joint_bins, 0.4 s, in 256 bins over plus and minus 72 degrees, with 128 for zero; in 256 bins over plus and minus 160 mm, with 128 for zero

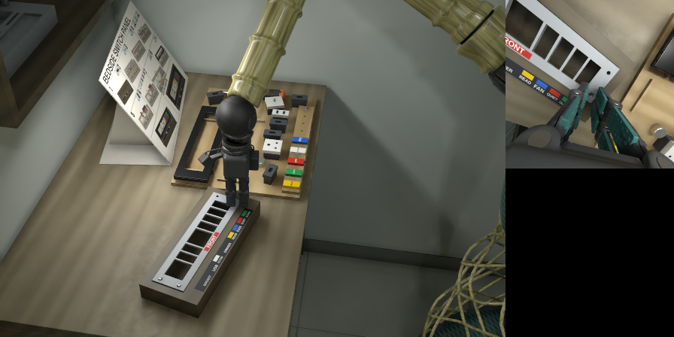R joints 134 45 22 109 -68 -51 -117, 688 -371 846, 0 0 -100, -41 -91 0, 16. Torso joints 585. Base. Camera 1052 649 1868, -28 -70 -65, -93 36 0

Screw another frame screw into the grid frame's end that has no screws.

128 128 128 128 128 128 128 1 128 128 128 128
